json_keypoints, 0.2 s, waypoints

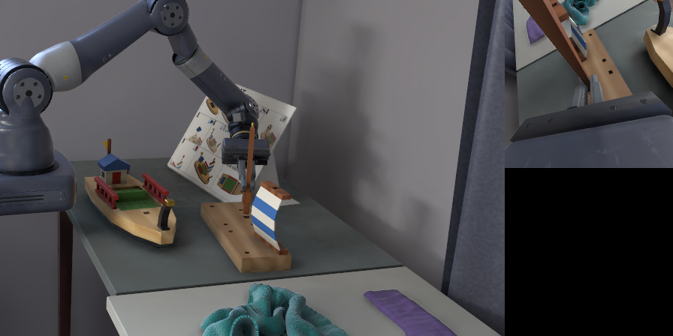R 565 -102 116, -24 -76 -60, -96 30 0, 9. Base. Camera -253 -1737 689, 43 86 -28, 90 -43 8
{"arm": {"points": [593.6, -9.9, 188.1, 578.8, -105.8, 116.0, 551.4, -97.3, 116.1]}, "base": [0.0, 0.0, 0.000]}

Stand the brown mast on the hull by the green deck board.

{"arm": {"points": [564.2, -3.9, 205.4, 548.6, -99.1, 133.4, 529.2, -93.8, 133.4]}, "base": [0.0, 0.1, 0.000]}
